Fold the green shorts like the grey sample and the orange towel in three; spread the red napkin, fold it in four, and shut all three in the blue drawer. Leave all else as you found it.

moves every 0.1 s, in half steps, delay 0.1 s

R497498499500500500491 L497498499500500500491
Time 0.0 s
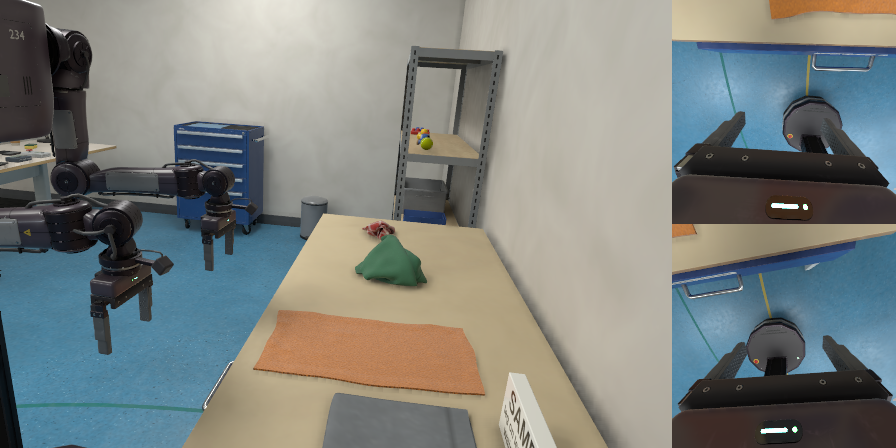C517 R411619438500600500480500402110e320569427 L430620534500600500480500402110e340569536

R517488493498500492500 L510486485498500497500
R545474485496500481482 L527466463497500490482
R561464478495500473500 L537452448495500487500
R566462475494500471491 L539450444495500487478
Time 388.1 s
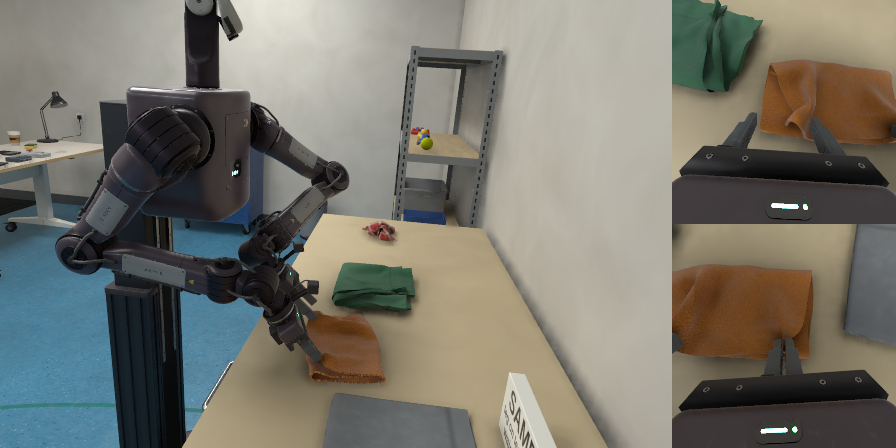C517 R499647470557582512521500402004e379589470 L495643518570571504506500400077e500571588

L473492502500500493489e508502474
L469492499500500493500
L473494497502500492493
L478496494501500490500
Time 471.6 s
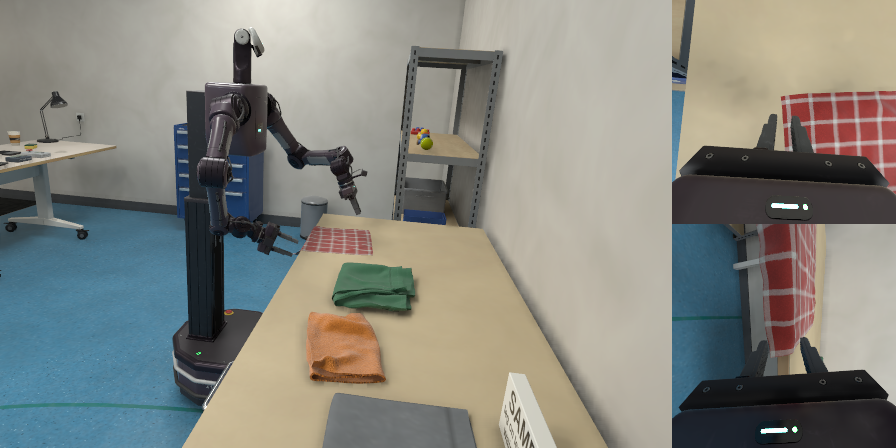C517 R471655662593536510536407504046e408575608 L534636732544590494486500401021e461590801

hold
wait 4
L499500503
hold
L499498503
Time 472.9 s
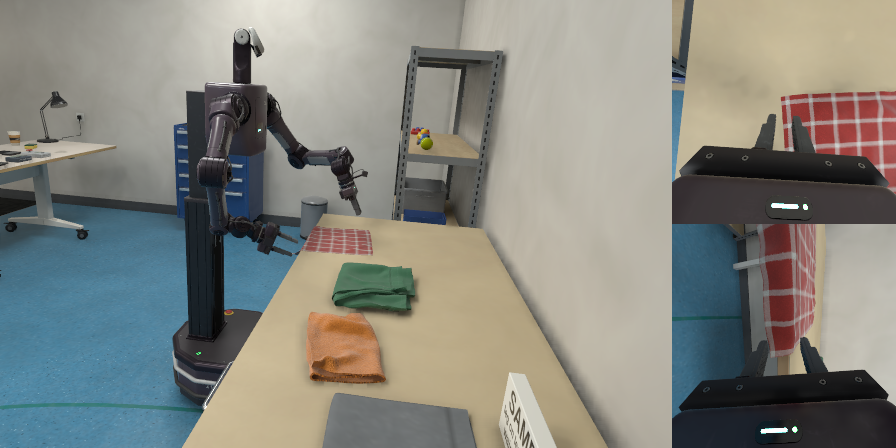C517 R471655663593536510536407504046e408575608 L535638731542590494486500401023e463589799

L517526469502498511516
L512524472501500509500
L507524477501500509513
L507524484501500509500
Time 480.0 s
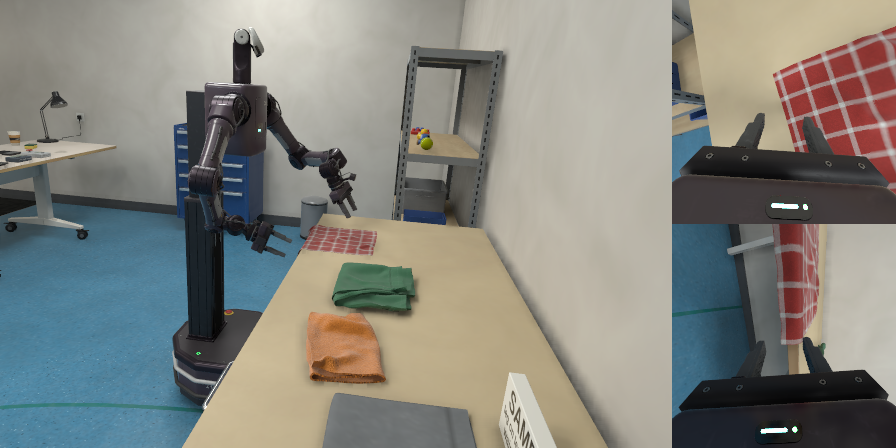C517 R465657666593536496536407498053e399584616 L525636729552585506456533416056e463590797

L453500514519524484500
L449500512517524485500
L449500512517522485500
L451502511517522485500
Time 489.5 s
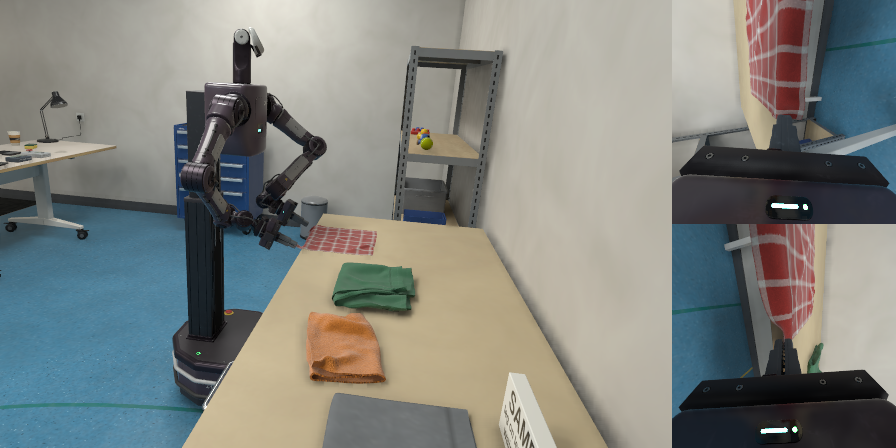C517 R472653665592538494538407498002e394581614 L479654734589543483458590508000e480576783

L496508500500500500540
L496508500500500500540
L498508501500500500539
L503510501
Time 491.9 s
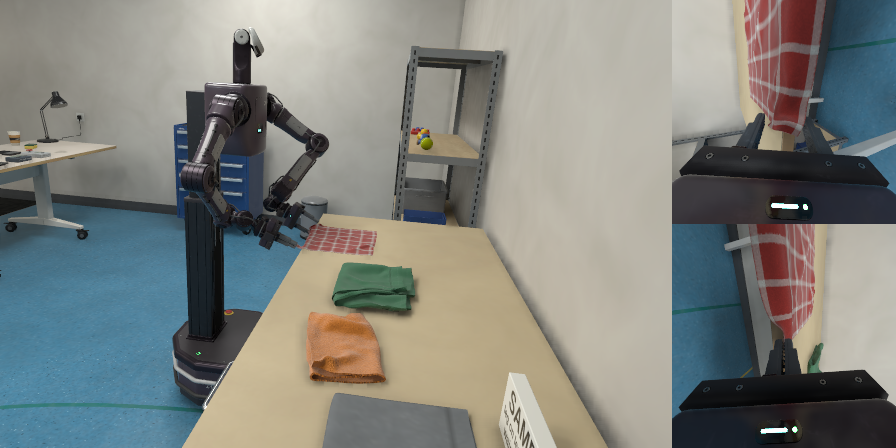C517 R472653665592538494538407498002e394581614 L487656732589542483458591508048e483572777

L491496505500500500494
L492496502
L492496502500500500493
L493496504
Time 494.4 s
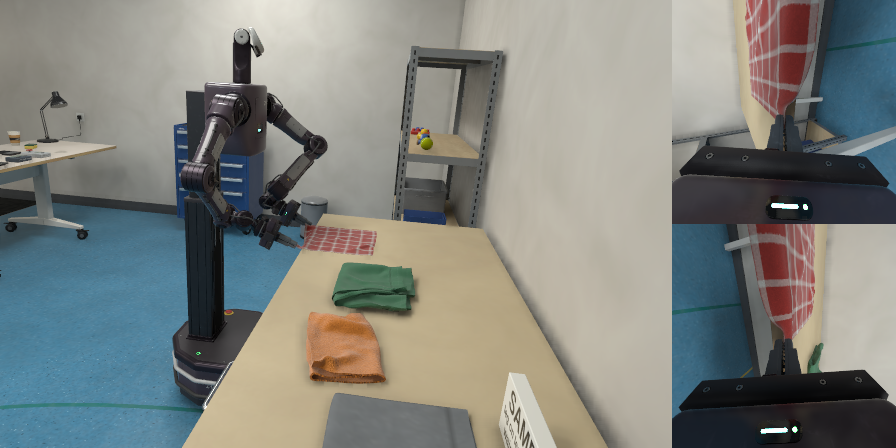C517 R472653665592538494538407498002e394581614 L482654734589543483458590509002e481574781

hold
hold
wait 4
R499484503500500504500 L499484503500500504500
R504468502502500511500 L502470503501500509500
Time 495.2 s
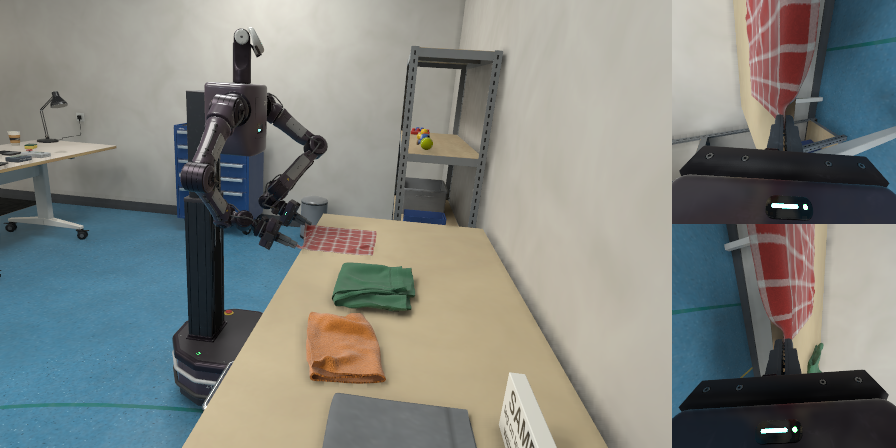C517 R472653665592538494538408498002e394581614 L482653734589543483458590509002e481574782

R508464502501500513500 L506466503502500511500
R510466501499500514500 L508466502502500511500
R512466500501500513500 L511468503502500511500
R513466502501500513500 L513468502502500511500
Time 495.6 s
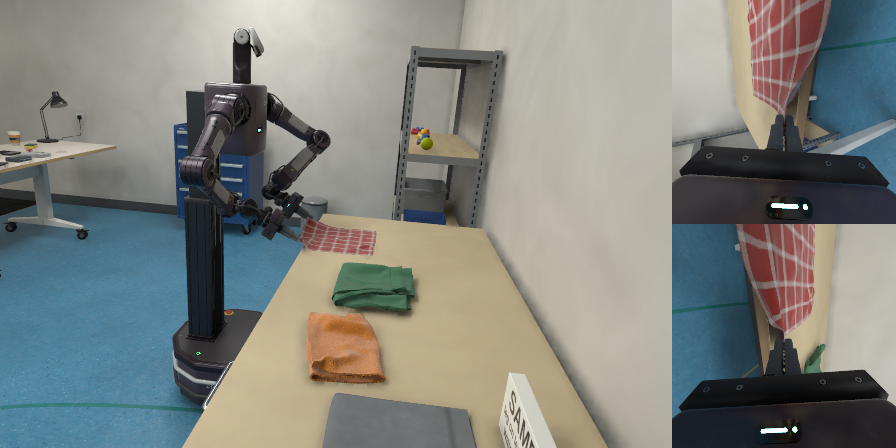C517 R474645665588548494548412497002e395575609 L484646734585551483450586510002e484569788

R517466502501500513500 L514468501502500511500
R519464501502500515500 L517466502503500512500
R522464501502502515500 L522466501501500513500
R526464501501502513500 L524466502501500513500
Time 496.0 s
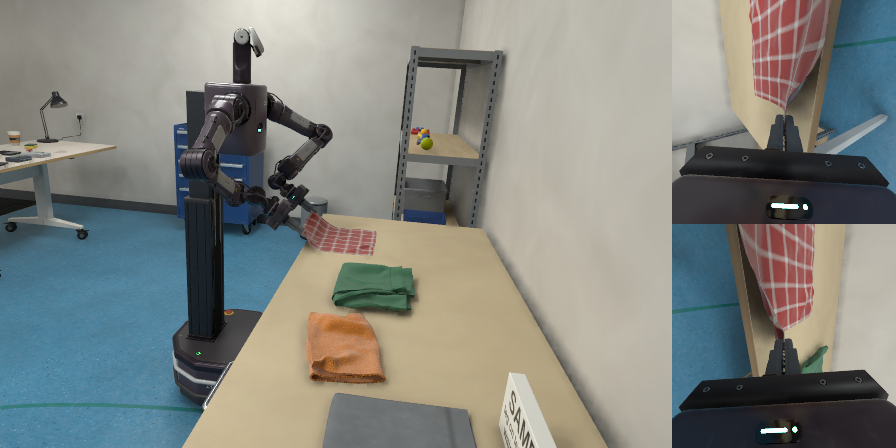C517 R478637664582557495557418496002e397569604 L488639734580559484442581511002e486563796

R531466501501500513500 L528466500503500512500
R531468501501500513500 L530470499503500512500
R532472500501500513500 L532476500503500512500
R532478500502502515500 L531480498503500512500
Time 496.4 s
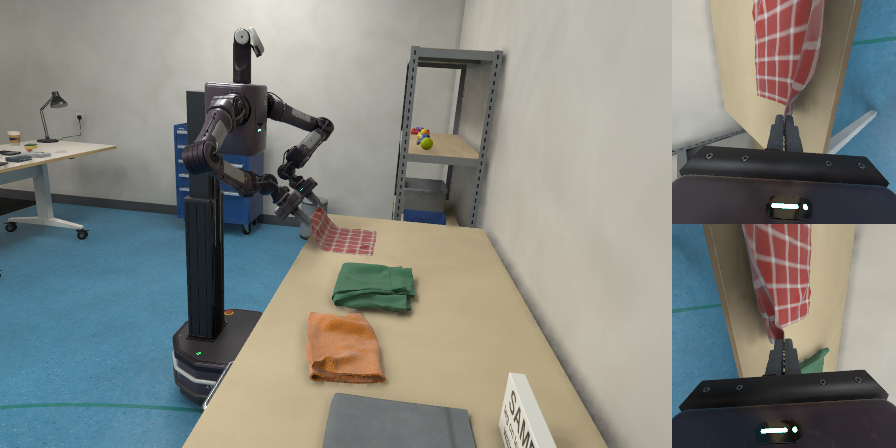C517 R485630664575566495565425495002e401563601 L495632734573567485435575512002e487555803

R532484500502502515500 L531484498502500511500
R530490499501500513500 L530488499502498511500
R530492499501500513500 L530490499503498512500
R530492499501500513500 L531490498503500512500
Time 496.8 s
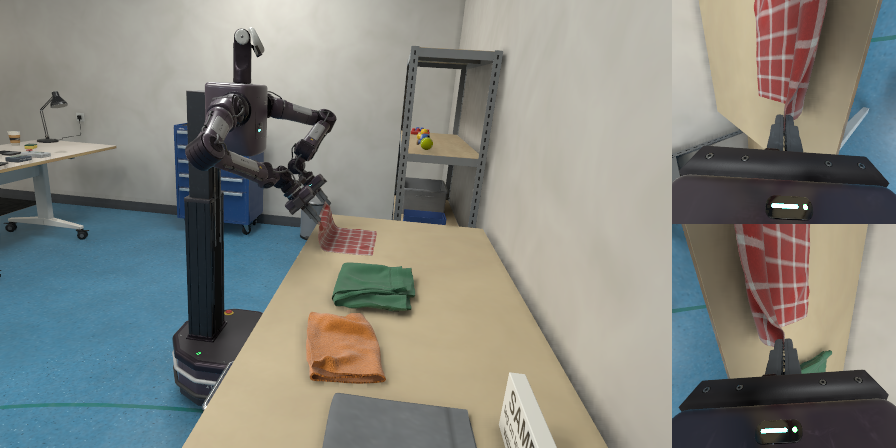C517 R493627663568573494573432494002e404557598 L502629733567573487428568513002e489546804

R533494497502500515500 L534490499503500512500e505464509
R537498497500500516500 L536492498503500512500e503468505
R539496496500502516500 L539494496501500513500e500474507
R539498496501502518500e562550535 L541496495501500513500
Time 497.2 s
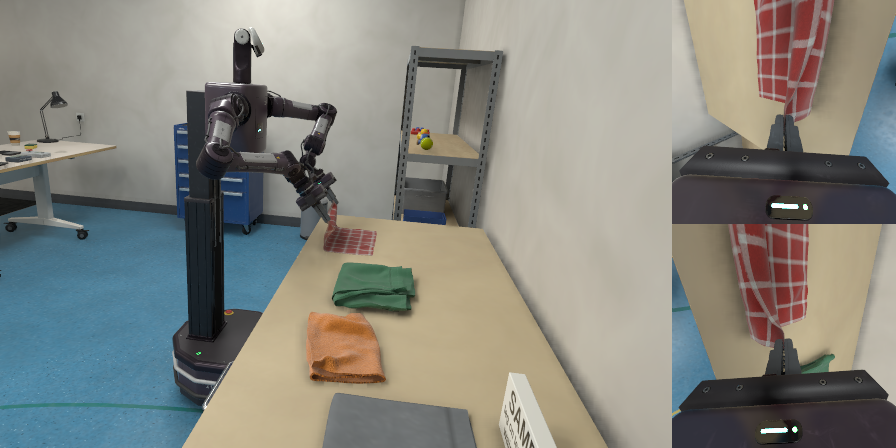C517 R502626662560580494579440493002e410564602 L510628732560579488422561515002e490539806

R541502495501502518500 L540498497502500515500
R542504496501500518500 L540502497502498515500
R540508497502500520500 L540506497502498515500
R542512496502502520500 L540510497502500515500
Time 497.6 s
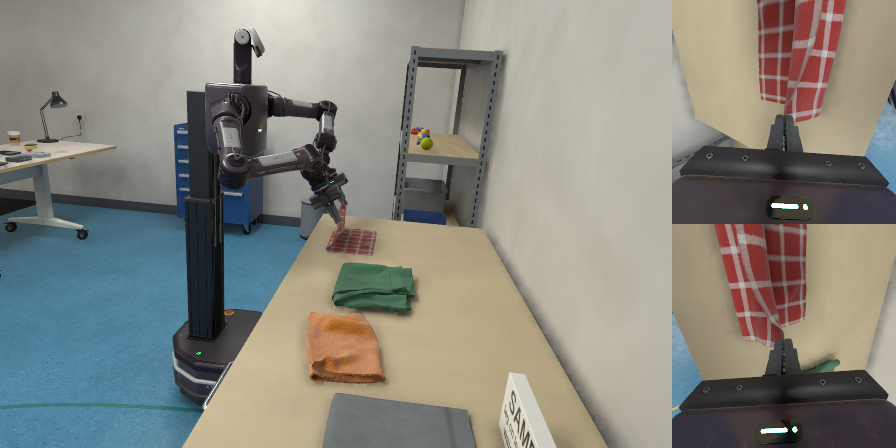C517 R512626661549587495587451491002e423573609 L520628731550586490415551515002e490536806

R542516496501500518500e568498532 L542514496502500515500
R540520497501500518500e568482525 L540518497503498517500
R541520495501502518500e566480526 L539518496505498516500
R539520496501502518500e563478528 L537520497504498514500
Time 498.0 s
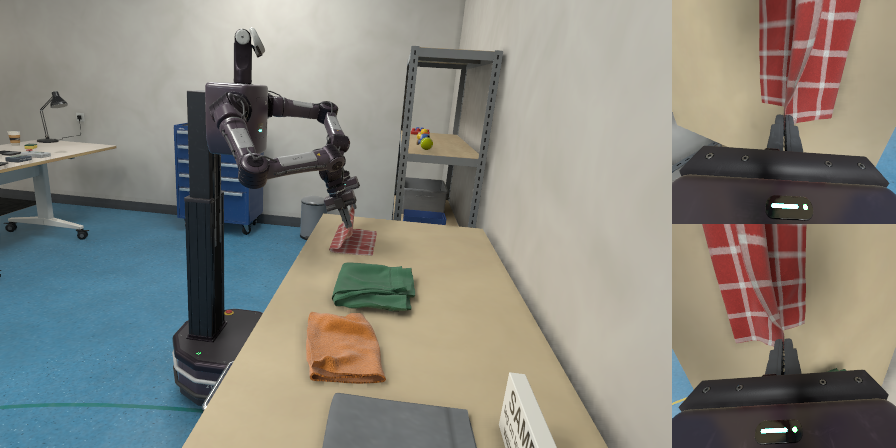C517 R522631660536593496593464489002e438573616 L530632730539592493409539515002e491536803

R536522498501500518500e562476531 L534522499503498517500
R531524498502500520500e562474535 L531522498502500520500
R528526497503502524500e565472543 L528524497503500521500
R528530497503502524500e565468552 L527528498503498521500
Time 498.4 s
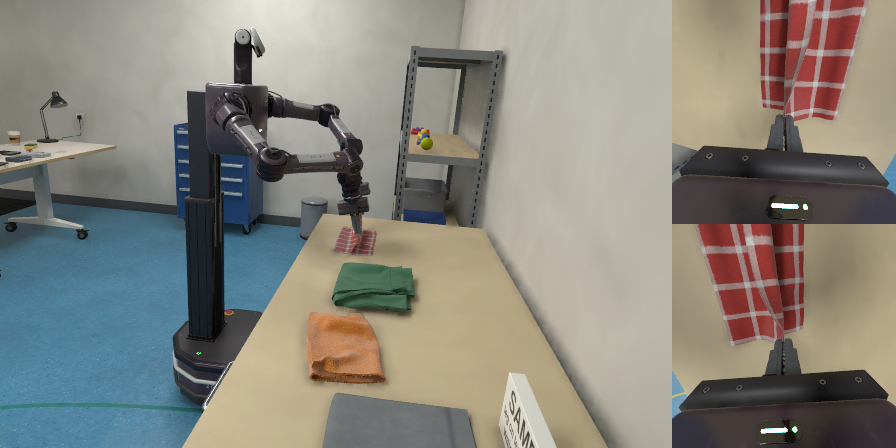C517 R531636659521598498597479488002e451568622 L538637729526597495405526515002e493538796

R527534498504502523500e565468559 L524532497503498521500
R524536497503502521500e565468571 L524534497503498521500
R517530497501502518500e557472573 L518528499502498520500
R508514498499502510500 L507512500
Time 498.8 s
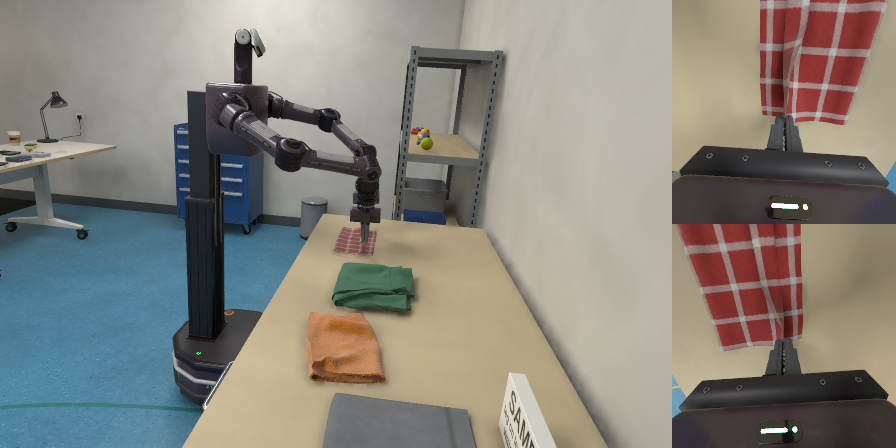C517 R537644658503600500599497486002e465561634 L544645728509600498401509514002e494543783

L499502503501500502500
R494496501500500500500
hold
hold
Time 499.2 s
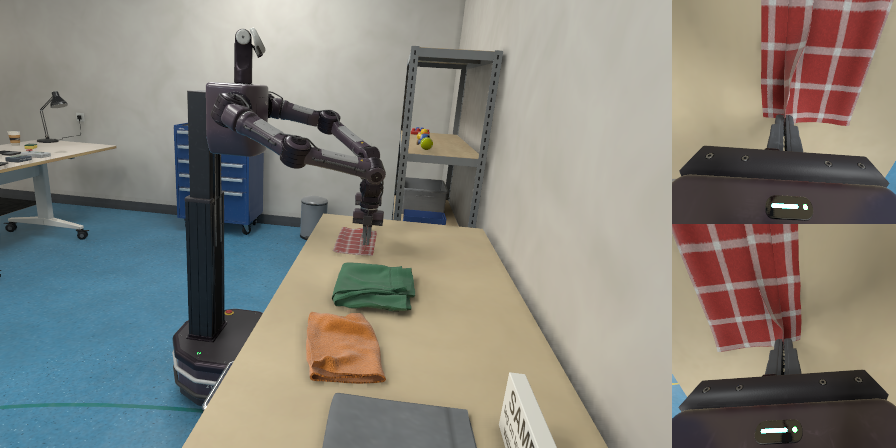C517 R538645658500600500599500486002e468559639 L544646728506600498401506514002e494544778

hold
hold
Re498514513
Re497524518
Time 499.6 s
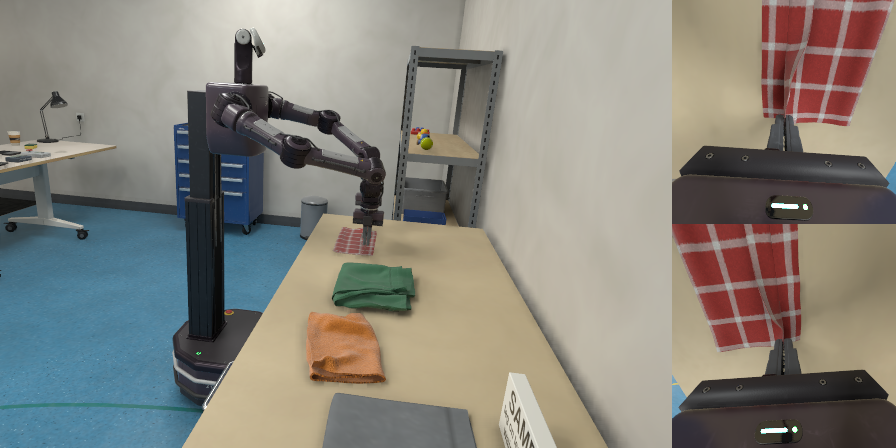C517 R538645658500600500599500486002e468559640 L545646728506600499401506514002e494544778

Re495526519
Re497522518
Re497520518 L497498502
Re495520519
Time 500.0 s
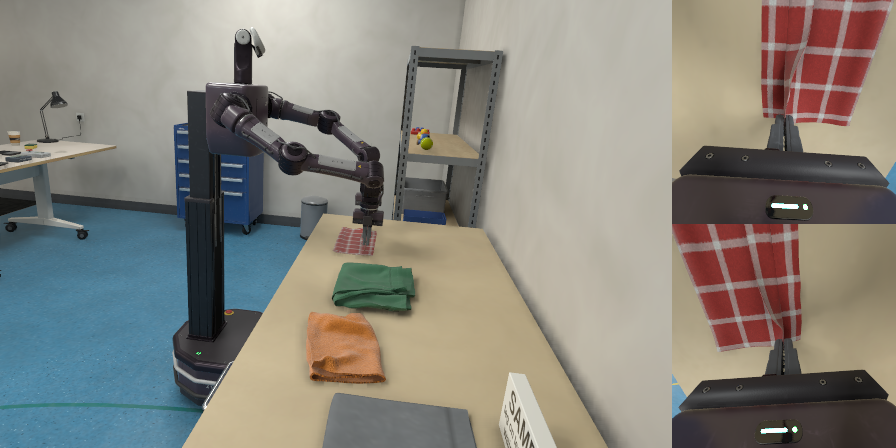C517 R538646658500600500599500486002e466565642 L545646728506600499401506514002e494544778

R497498502e495520519
Re495518519
Re495518519
Re493520520
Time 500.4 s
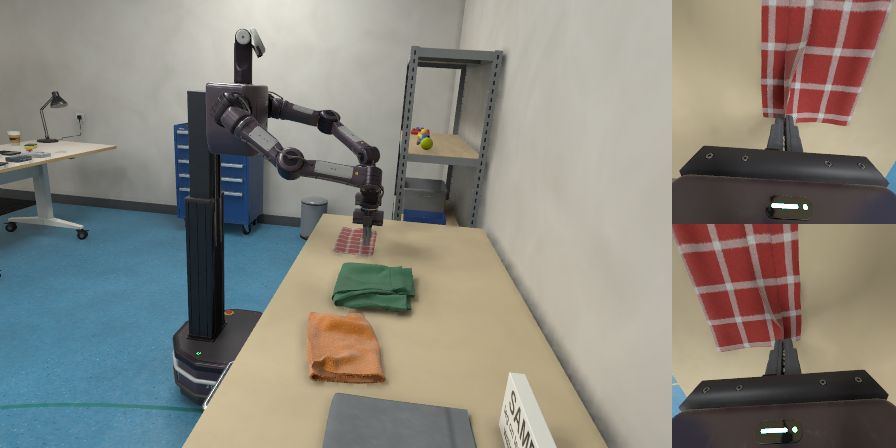C517 R538646658500600500599500486002e464571645 L545646728506600499401506514002e494544778

Re493520520
Re492520521
Re492520521
Re490520522
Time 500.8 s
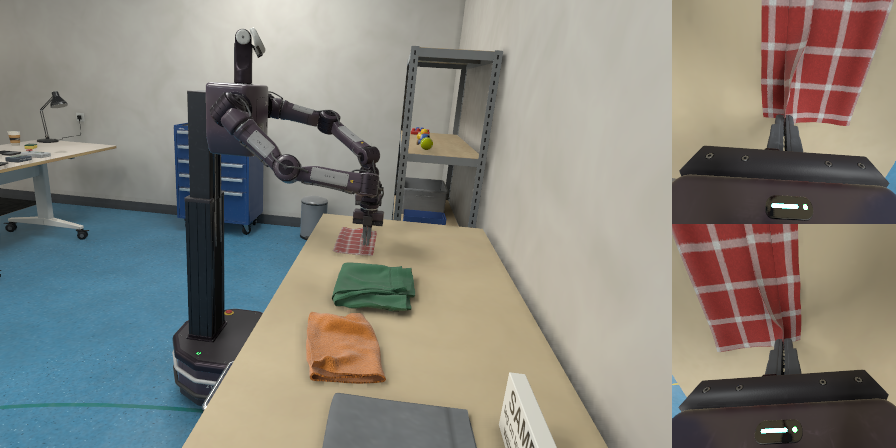C517 R538646658500600500599500486002e462576649 L545646728506600499401506514002e494544778

Re487522521
Re485522523
Re485522523
R498502501501500502500 L499504503501500502500
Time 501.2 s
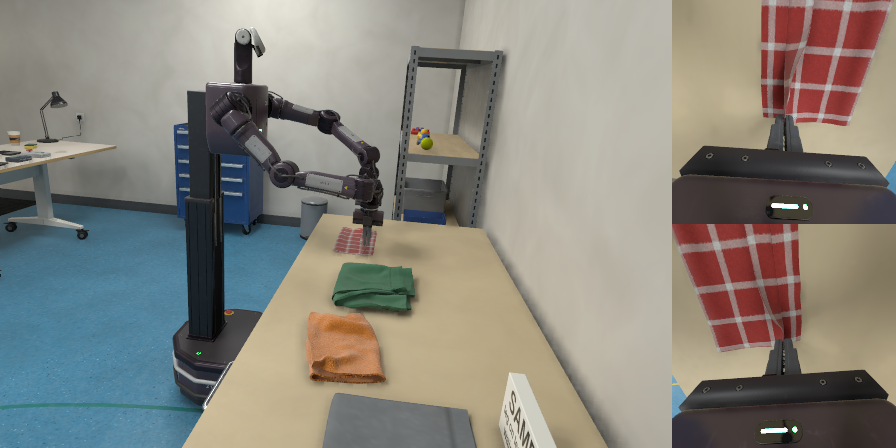C517 R538646658500600500599500486002e459582655 L545646728506600499401506514002e494544778

R501508502501500506500 L501510502501500506500
R503512498500500507500 L503514501502500511500
R505516497501500509500 L504514500502500511500
R503516498501500509500 L499520503503500510500
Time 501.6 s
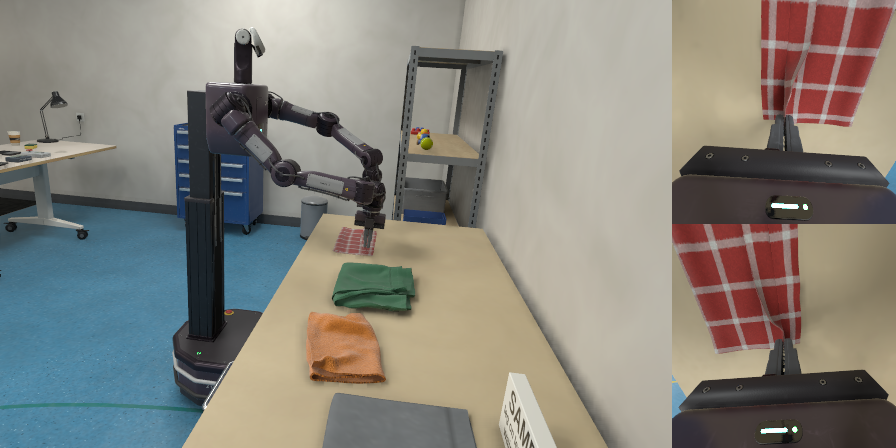C517 R539649658495600501599505486002e460581656 L546649728500600500401500514002e493546772

R503512501501500509500 L500518504503500510500e469530412
R501512502502500508500 L504512500500498507500e467528417
R503512501502500508500 L507506496498498504500e473526442
R499510498501500506500 L497502502501500506500e480520466
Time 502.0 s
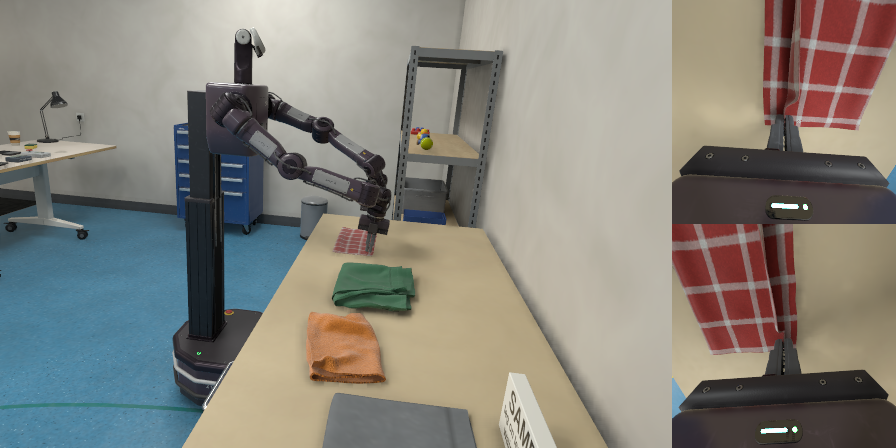C517 R540652657488599502598513486002e465574655 L548653727494600500401494514002e488551756

R496502500499500503500
hold
hold
hold
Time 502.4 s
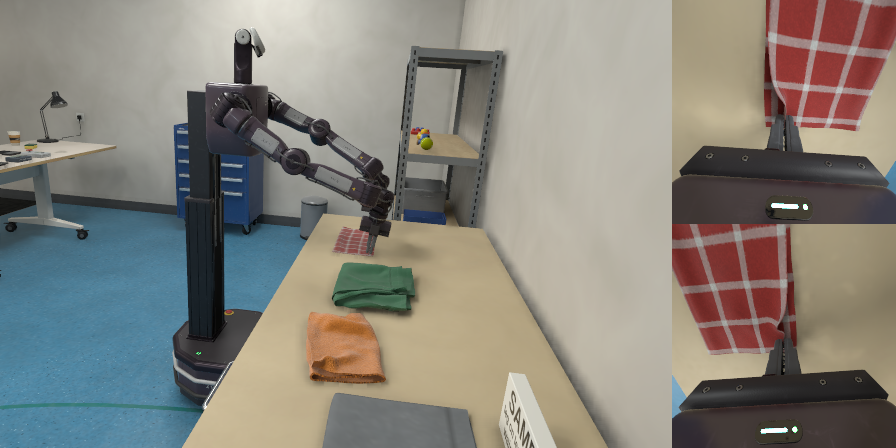C517 R541653657485599502598515486002e468570655 L548653727491600501401491514002e486554752

hold
R494498501500500500505 L494496506499500498505
R495496503499500498508 L494494506500500496508e511486515
R495494503 L495492503500500496500
R497494502499500498515 L494492506500502496514
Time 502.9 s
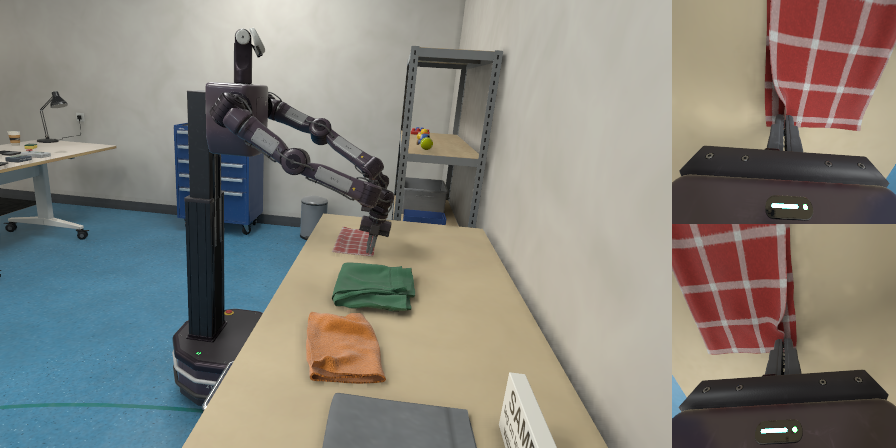C517 R541653657486599502598514486002e468570656 L548653727493600501401493514003e487552754

R498494501 L496494505499502494500
R498492501500500496508 L498494504498500492508
R501492502499500494500 L501494502498500492500
R503494501499500494508 L504494502499500491508
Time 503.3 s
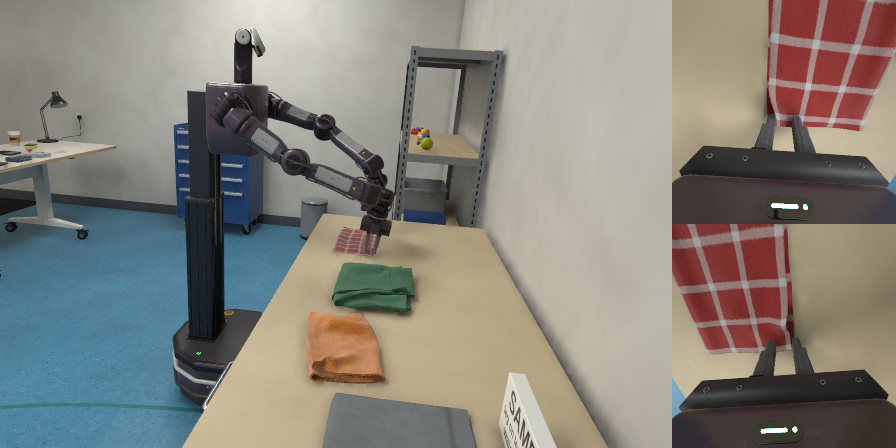C517 R542652657488599502598513486025e467571655 L549652727497600500401497515025e490548760

R507494500499500494500 L505494501499500491500
R507494500499500494504 L508494502498500492503
R509492499500500493500 L512494500498500489500
R509490499499500491503 L513492502499498487504
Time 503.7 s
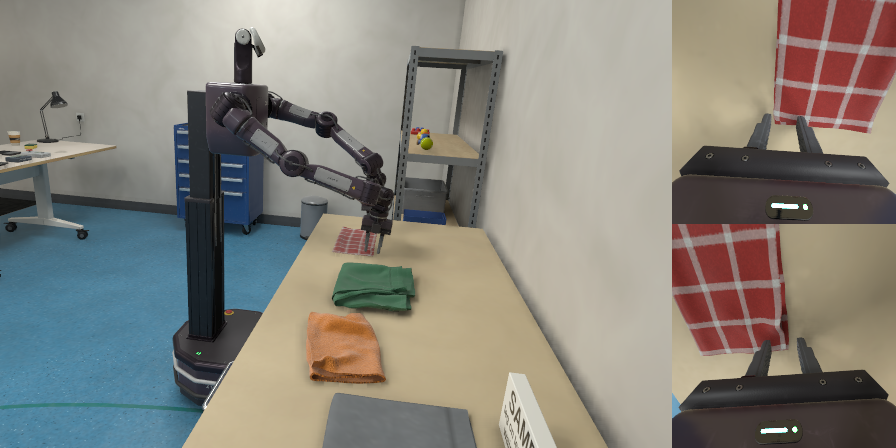C517 R544652657492600501599508486037e466572655 L551651727504600499401504515036e491546764

R509486499498500489500 L513488502498500485500
R505484501498500489505 L513484502497500483500
R502476503499500487500 L511478503496500481500
R500468504498500485505 L508470505498500480504
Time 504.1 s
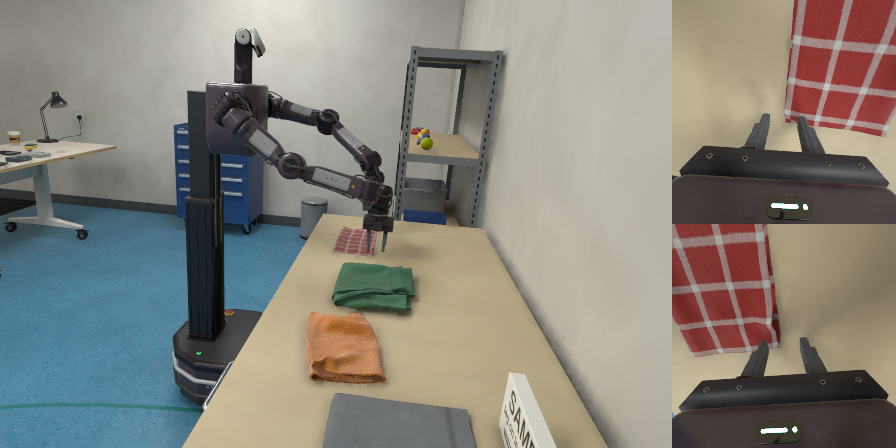C517 R547650656499600500599501486045e464574654 L555649727515599498402515514040e493543770

R499458505498500485500 L505458504497500479500
R498454508499500487500 L504454502495500480500
R496470505498500492500 L504470502497500488500
R498490504 L499490503
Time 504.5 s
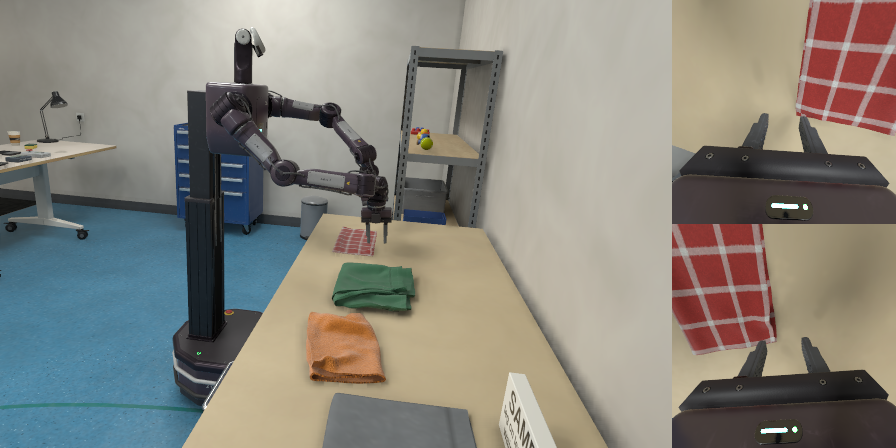C517 R548642657511599499598489486050e459581653 L557641727530595495406531514044e495536781

R498498501500500500500
hold
R496498500
hold
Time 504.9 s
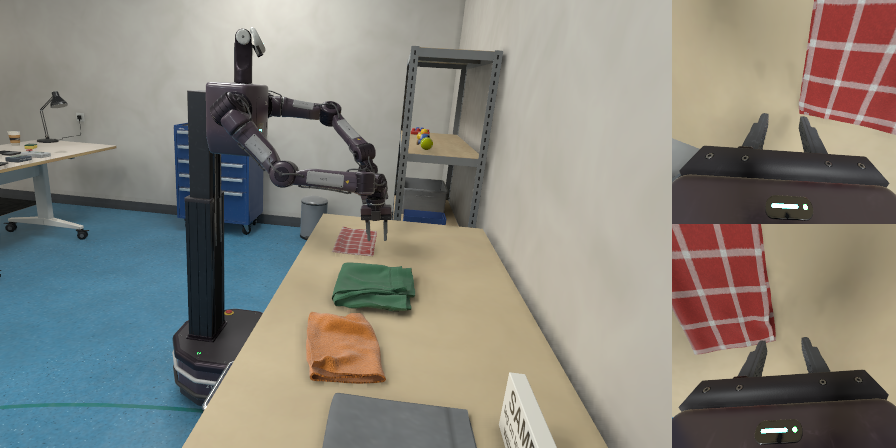C517 R548640657512599498598488486050e458581653 L558640728532595495406532513044e495535781

hold
L497498502
R496498500 L496496500
R496496500
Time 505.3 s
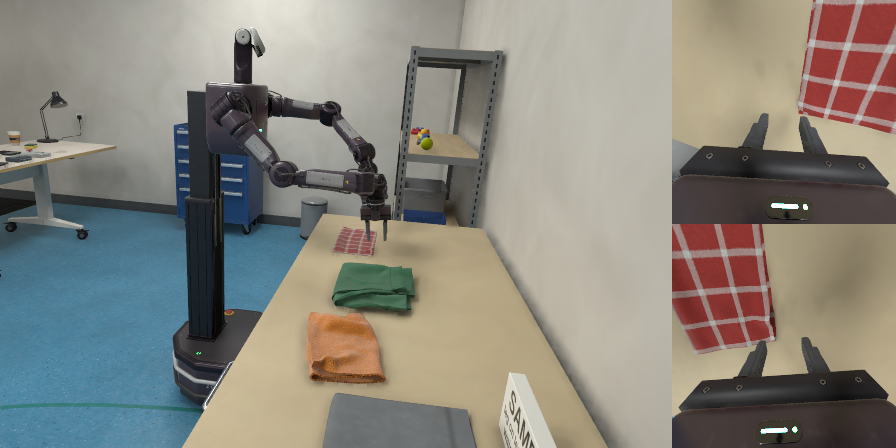C517 R548640657512599498598488486050e458581653 L557640728532595495406532514044e495535781

L497498502
hold
hold
R485490495500500496500 L492496495496490505506
R473482486498500489500 L487492487491478508511
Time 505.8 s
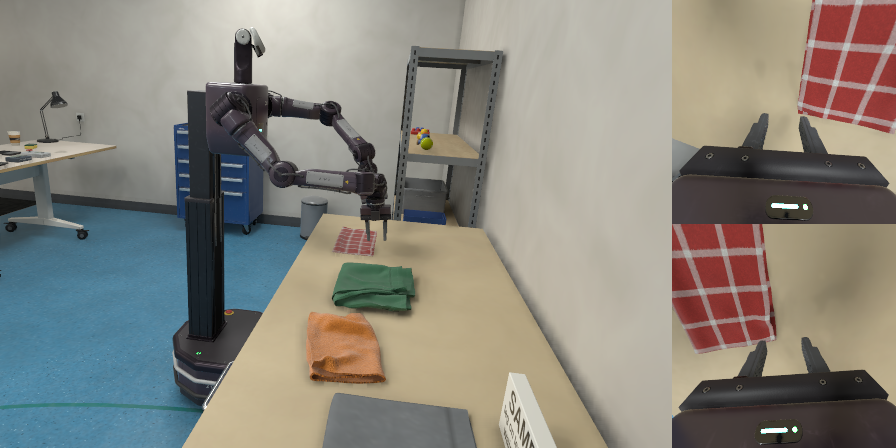C517 R548640657512599498598488486050e458582653 L557640728532595495406532514044e495535782

R469480483499500487500 L484490481489474509500
R469482486500500488503 L483492482490476511517
R468482489498500489500e465530507 L484494484490476511500
R467484491497500488500e459534513 L484496484490474511508
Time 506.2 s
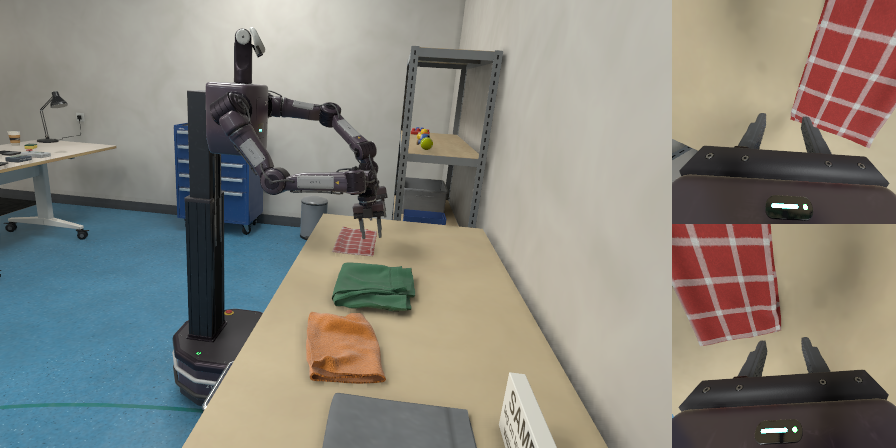C517 R542637654521598497597479486050e450589653 L554639724526596493403526495058e495537781

R466486494497500488500e455532515 L483498482490474511500
R466486494498500489500e456528512 L482496481490476511506
R466486497498500489500 L482496481490476511500
R464488498497500488500 L482498481490476511505
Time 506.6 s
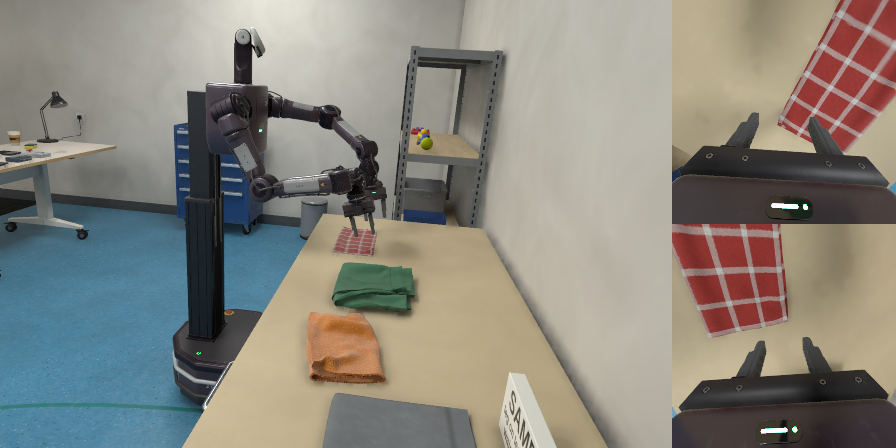C517 R535634652530595496594470486053e439597657 L551638720519598490405516474072e494539779

R462490499497500488500 L482498481492476510500
R463492503498500489503 L482496481492476510506
R463494503498500489500e447514485 L481498479489474509500
R462496506500500488504 L481500479489474509504
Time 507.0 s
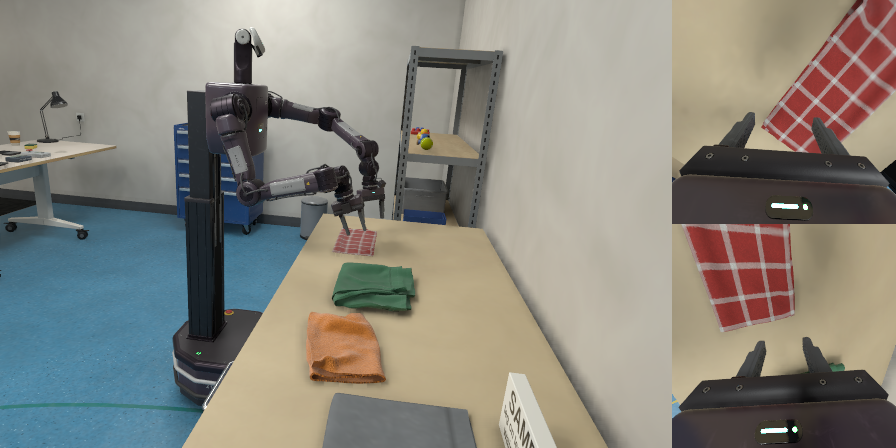C517 R527632651538592494591461487053e428601656 L547638715514598487411507456083e494541778

R462496511501498486500 L481500479495472508500
R460498512501498486500 L480500477500470504505
R459498513501498486500 L477504472501470502500
R457498518503496485504 L475506473501468502505
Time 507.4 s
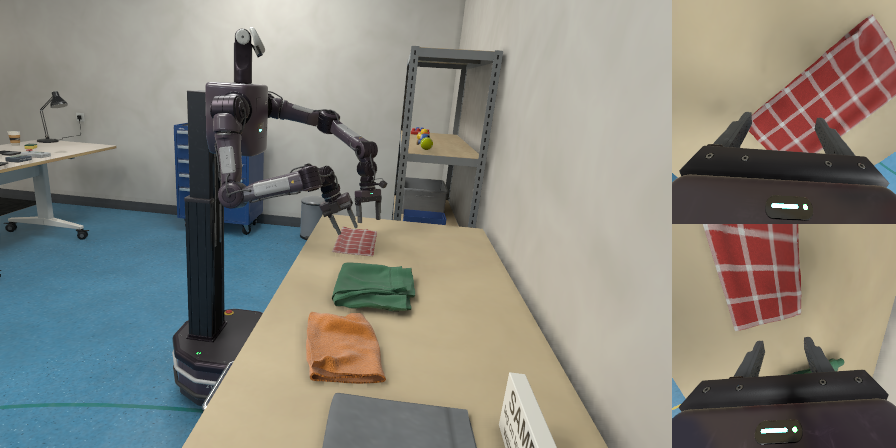C517 R519631653547588494587452487057e413603649 L543638710512598485423500437092e494544776

R457500521503496485500 L474508471501468502500
R455500522503496485500 L473508474501468502504
R452500526502496483500 L475510473501468502500
R451500527502498483504 L476512475501468502505
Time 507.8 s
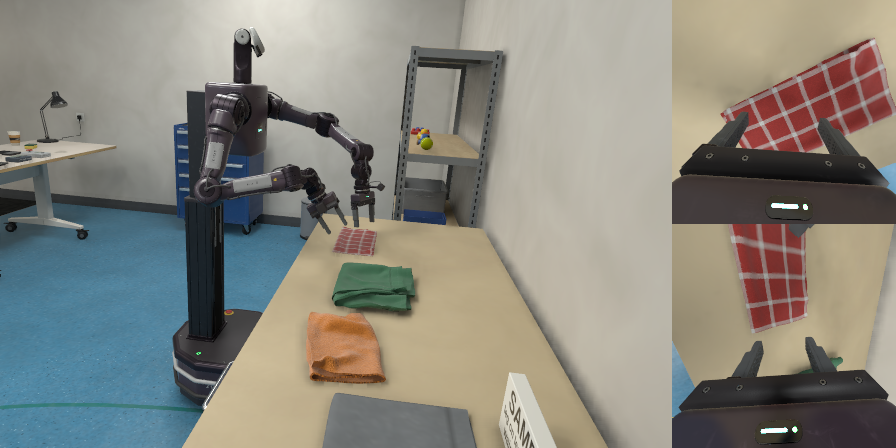C517 R509631657557582497581443489061e395597635 L538640703513599489441499419101e492548770

R451502527503498485500 L478512478501468502500e491508461
R452502528503498485500 L480512482501468502504
R448502530502498483500e460454468 L485512486501470502500
R446504530502496483503e461462481 L488512491501472502500
